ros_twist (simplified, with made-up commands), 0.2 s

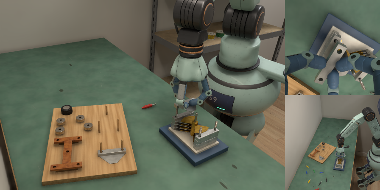R 378 97 99, -1 6 -100, 19 98 6, 14, tips 0 -19 133, 11 7 132, -10 7 131. Base. Camera 890 457 497, -59 -62 -52, -74 67 3

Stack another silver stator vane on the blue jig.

twist: {linear: {x: 0.003, y: 0.000, z: -0.011}, angular: {x: 0.09, y: 0.07, z: 0.00}}
gripper: {position: 0.000}
thumb: {thumb_x: 0.000, thumb_y: 0.000, thumb_z: 0.000}
index: {index_x: 0.000, index_y: 0.000, index_z: 0.000}
middle: {middle_x: 0.000, middle_y: 0.000, middle_z: 0.000}
cmd_vel: {linear: {x: 0.000, y: 0.000}, angular: {z: 0.00}}
